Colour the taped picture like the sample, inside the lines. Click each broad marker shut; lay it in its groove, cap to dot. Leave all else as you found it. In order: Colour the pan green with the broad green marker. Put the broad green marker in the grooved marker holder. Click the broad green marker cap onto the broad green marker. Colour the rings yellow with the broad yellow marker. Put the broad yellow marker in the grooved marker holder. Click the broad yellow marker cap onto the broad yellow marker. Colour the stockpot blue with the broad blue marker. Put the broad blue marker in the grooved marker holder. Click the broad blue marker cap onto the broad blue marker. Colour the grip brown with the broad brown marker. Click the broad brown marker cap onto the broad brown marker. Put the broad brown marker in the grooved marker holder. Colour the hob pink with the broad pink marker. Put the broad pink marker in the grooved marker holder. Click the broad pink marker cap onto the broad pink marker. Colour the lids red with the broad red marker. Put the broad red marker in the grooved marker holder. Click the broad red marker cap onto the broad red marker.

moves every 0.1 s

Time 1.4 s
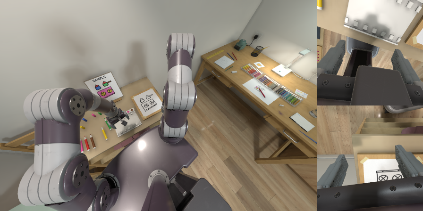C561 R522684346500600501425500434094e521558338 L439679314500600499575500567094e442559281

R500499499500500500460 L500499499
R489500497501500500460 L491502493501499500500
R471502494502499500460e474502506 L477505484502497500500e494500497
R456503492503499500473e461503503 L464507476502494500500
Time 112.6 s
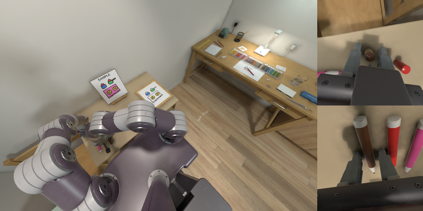C561 R403714296480596521427500431034e451600285 L360712301461591484462500592021e408603278

hold
hold
hold
hold
R503490502500498499500 L502491500
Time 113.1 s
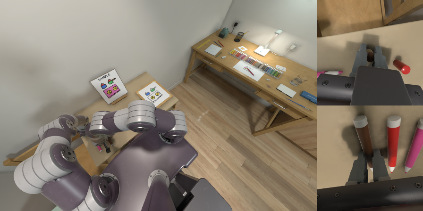C561 R403714296480596521428500431015e452600285 L360712301461591484462500592016e408603278

R506480506500494499500 L502483500
R513477518499484497500 L501478500
R521480531499473495500e499483515 L501479499e504486496
R524483539499466495500 L501486500
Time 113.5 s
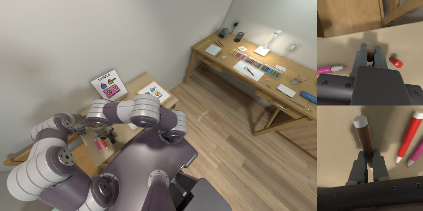C561 R407706303480597516446502416015e453590292 L360705301461591484462500592016e409597277

R525485542499464497500
R527487543501463499500
R527488542502463501500
R528488541504464504500
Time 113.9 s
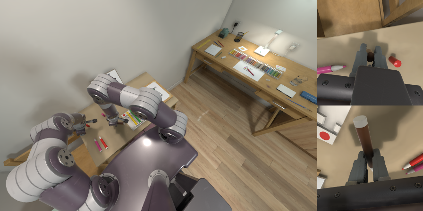C561 R420700324475597503504504400015e455579311 L360704301461591484462500592016e409596276

R529489540506465506500
R529489541509465508500
R528490541511467510500
R528491541515468511500
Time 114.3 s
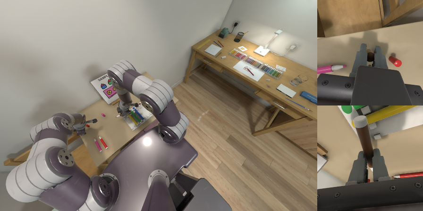C561 R432696342461592500550522416015e469577326 L360704301461591484462500592016e409596276

R529492541518469511500
R529492541520471510500
R530493540522472510500
R530494540524473509500
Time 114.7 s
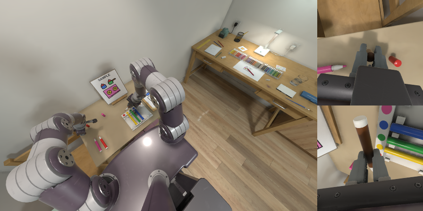C561 R445693360446584507574551456015e487579334 L360704301461591484462500592016e409596276

R531495540526475507500
R532496540528476506500
R532496540530477505500
R533497540531478504500
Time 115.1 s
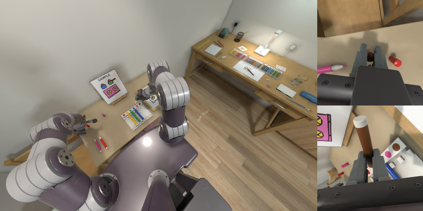C561 R457691375436575517576565502015e503585338 L360704301461591484462500592016e409596276

R534498539531480502500
R535500540531482502500
R534501541531483501500
R533501542533484501500
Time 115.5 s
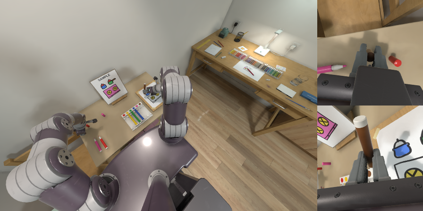C561 R474692395426560530565551556015e516595343 L360704301461591484462500592016e409596276

R532501542534485502500
R530502542535488503500
R529502542535490503500
R526502538533492503500
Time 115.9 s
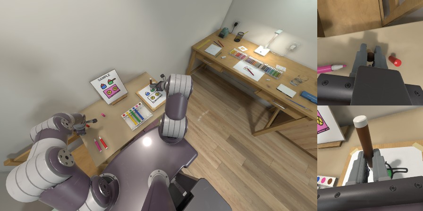C561 R487693413417539541550517585015e527613347 L360704301461591484462500592016e409596276

R520501530528494502500
R511500517517498501500e506529499 Le500500501
hold
hold
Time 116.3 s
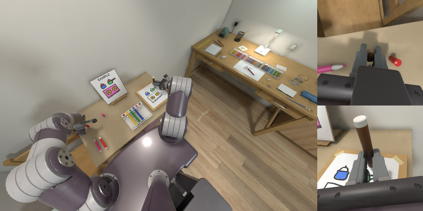C561 R491693419416529545547499588015e531624347 L360703301461591484462500592016e408596276

hold
hold
hold
R499499499
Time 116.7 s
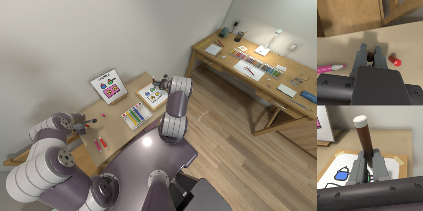C561 R491693419416529545547500588015e531624347 L360703301461591484462500592016e409596276

R498499498
hold
hold
hold
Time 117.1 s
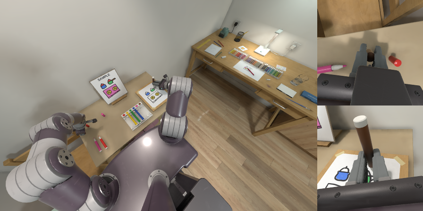C561 R491693419416529545547500588015e531624347 L360703301461591484462500592016e409596276

R503504500
R506509501
R505509500
R502505499
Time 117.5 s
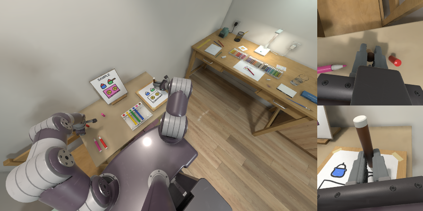C561 R492696419415529545547500588015e532628348 L360703301461591484462500592016e408596276

R498502496e500498504
R496501493e499495504
R495501493
R495501493
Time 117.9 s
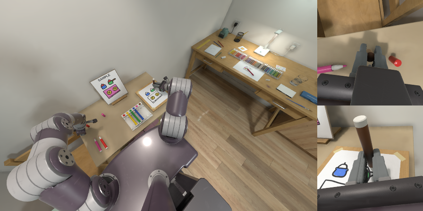C561 R491697418416529545547499588015e531628349 L360704301461591484462500592016e408597276

hold
hold
hold
R498500495
R497500493
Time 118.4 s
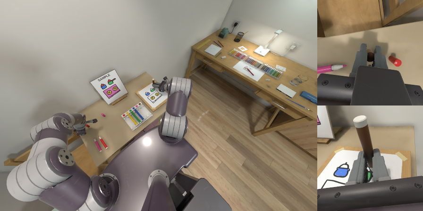C561 R491697417416529545547499588015e531627348 L360704301461591484462500592016e408597276

R500500494
R503500496
R503500500
R502500504
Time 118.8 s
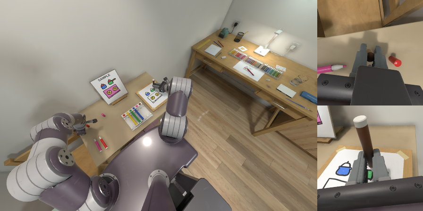C561 R491697416415529545547500588015e532627348 L360704301461591484462500592016e409596276

R504500506
R506500507
R508500507
R508500506
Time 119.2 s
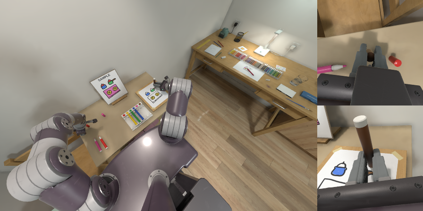C561 R493697420415529545546500589015e533628350 L360704301461591484462500592016e408597276

R507500505
R505500504
R501500503
R498500501
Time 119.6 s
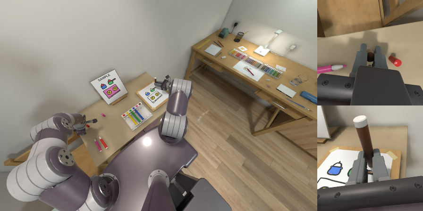C561 R495697422415529545547500589015e534630350 L360704301461591484462500592016e408597276

R494500496
R492500493
R492500492
R494499492
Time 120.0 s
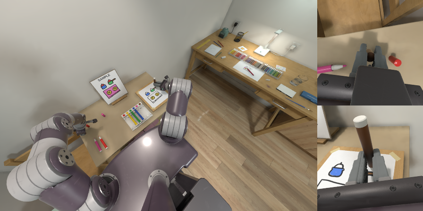C561 R493697420416529545547499588015e532628350 L360704301461591484462500592016e408597276

R496495494
R498491497
R500492499
R500496499
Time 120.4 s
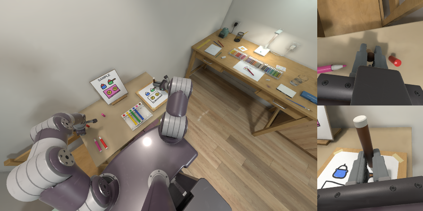C561 R492695419416530545547500588015e532626349 L360704301461591484462500592016e408596276

hold
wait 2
R500498498
hold
hold
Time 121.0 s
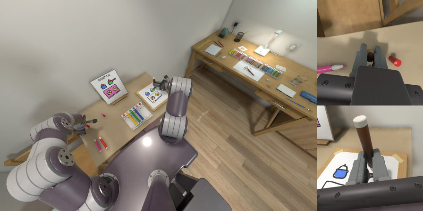C561 R492695419416530545547500588015e532625349 L360704301461591484462500592016e408596276

R500498499
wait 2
R497490495496500501500 L515493511511501502500
R493483490491502503500 L531486524522502502500
R487487481481504506500 L543483531526505498500
